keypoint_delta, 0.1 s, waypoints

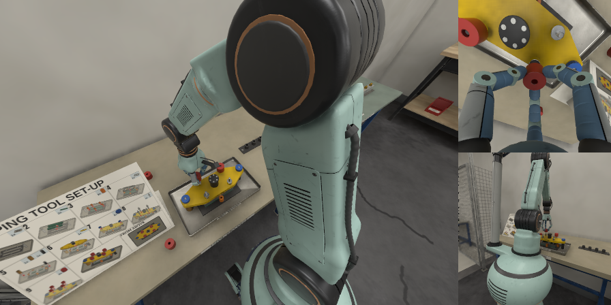R -125 542 337, 1 100 1, -79 1 -62, 27, tips 0 -21 146, 19 11 146, -19 11 146. Base. Camera 694, 0 77 64, 100 0 0

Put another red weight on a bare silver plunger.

R501502501487501491508500509t500510496i485492493m516491492 B500500500
